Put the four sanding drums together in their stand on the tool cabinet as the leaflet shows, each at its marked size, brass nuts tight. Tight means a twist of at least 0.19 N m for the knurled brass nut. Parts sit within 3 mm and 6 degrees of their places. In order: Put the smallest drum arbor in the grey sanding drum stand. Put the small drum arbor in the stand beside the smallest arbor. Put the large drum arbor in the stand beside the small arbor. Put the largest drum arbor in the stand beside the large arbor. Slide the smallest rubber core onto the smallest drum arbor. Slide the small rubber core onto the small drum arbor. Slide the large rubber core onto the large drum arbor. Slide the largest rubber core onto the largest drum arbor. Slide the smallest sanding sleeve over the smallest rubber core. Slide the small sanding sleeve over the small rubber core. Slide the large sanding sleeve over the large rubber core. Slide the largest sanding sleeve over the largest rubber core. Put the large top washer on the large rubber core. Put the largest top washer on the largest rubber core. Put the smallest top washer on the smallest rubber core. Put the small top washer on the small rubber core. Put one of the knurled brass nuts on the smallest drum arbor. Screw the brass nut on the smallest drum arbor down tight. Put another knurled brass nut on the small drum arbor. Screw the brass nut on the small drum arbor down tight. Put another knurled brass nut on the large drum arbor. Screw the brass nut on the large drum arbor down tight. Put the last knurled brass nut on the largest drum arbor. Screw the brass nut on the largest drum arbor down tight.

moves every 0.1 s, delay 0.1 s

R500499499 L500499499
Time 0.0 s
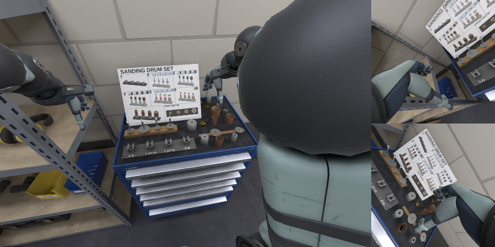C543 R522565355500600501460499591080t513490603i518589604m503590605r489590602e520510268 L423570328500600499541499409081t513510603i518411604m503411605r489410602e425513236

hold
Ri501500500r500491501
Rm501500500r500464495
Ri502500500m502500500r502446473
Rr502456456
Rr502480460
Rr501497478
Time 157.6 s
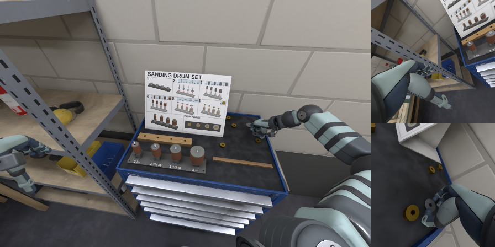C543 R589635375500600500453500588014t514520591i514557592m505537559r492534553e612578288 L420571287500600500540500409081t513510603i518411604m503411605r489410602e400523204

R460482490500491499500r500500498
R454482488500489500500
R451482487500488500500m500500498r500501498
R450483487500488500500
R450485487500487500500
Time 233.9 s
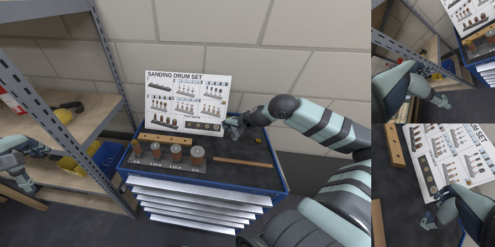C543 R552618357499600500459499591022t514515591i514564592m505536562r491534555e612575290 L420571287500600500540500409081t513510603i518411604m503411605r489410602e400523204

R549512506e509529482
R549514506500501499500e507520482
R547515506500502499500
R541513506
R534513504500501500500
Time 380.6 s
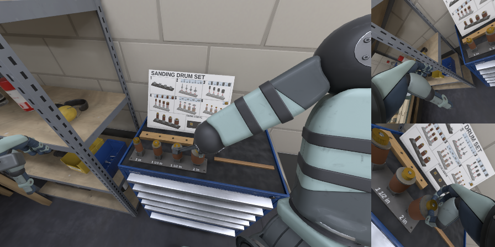C543 R512613331500600500505500600011t508523591i516555592m505538553r492536547e553515293 L420571287500600500540500409081t513510603i518411604m503411605r489410602e401523205

Rt500498500i500501500
R500499499500501500500t500496500i500503500
R500497499t501492500i499508500m500499503r500499502
R500491499500501500500t503493500i498507499m500500505r500499504
R501485499t505497499i498504499m500500505r500499504
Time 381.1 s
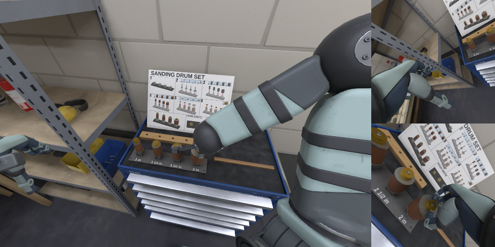C543 R512612331500600500507500600020t508517591i516561592m505537554r492536548e553515293 L420571287500600500540500409081t513510603i518411604m503411605r489410602e401523204

R501477498m500500505r500499505e515496490
R500470497i499500500m500499504r500499504e522499493
R500465492m500499504r500499504e523501494
R499464487t501500500e520501494
R498469482e513499493
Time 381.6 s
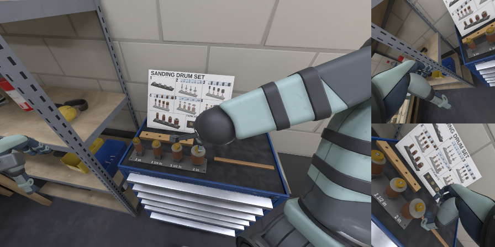C543 R511597328500600500507500600022t513515590i514563592m505536561r492534555e562514288 L420571287500600500540500409081t513510603i518411604m503411605r489410602e401523204

R497477479e506496488
R497484480
R497489483
R499495490
R500499497500500500500
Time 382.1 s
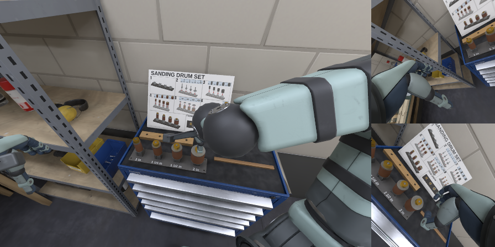C543 R510587319500600500507500600022t513515590i514563592m505536562r492534555e566511281 L420571287500600500540500409081t513510603i518411604m503411605r489410602e401523205

hold
hold
hold
hold
hold
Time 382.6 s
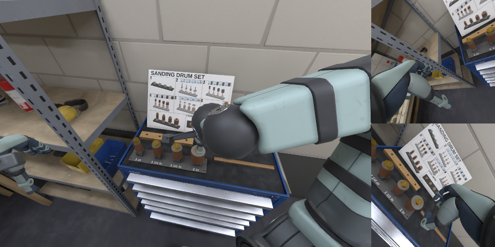C543 R510587319500600500507500600022t513515590i514563592m505536562r492534555e565511281 L420571287500600500540500409081t513510603i518411604m503411605r489410602e401523205

hold
hold
hold
hold
hold
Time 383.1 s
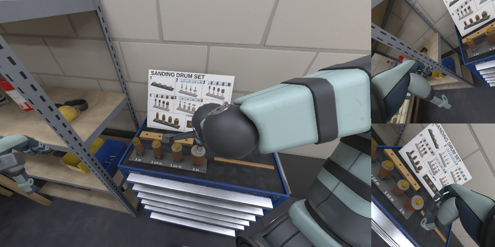C543 R510587319500600500507500600022t513515590i514563592m505536562r492534555e566511281 L420571287500600500540500409081t513510603i518411604m503411605r489410602e401523205

hold
hold
hold
hold
hold
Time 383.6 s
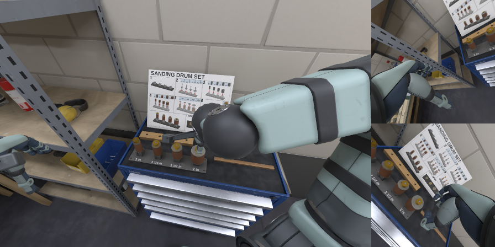C543 R510587319500600500507500600022t513515590i514563592m505536562r492534555e566511281 L420571287500600500540500409081t513510603i518411604m503411605r489410602e401523205

done
